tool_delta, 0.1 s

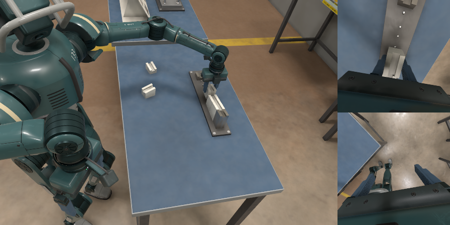R -141 564 255, 0 100 0, -32 0 -95, 110. L 275 847 903, -1 100 1, 98 0 19, 40. Base. Camera 1813, 7 75 66, 100 -9 0

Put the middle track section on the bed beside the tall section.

R500500500 L494499502499500500495 B500500500
